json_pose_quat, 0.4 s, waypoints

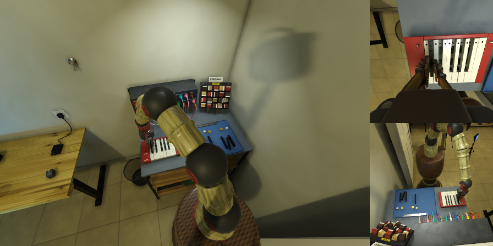R 627 63 79, 0 0 -100, -32 -95 0, 10. Base. Camera 44 150 963, 54 -36 -76, -55 -84 0
{"arm": {"position": [0.627, 0.063, 0.079], "rotation": [0.000, -0.987, 0.160, 0.001], "gripper": 0.010}, "base": [0.000, 0.000, 0.000]}

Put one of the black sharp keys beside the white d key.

{"arm": {"position": [0.628, 0.062, 0.068], "rotation": [-0.004, -0.987, 0.160, 0.002], "gripper": 0.008}}
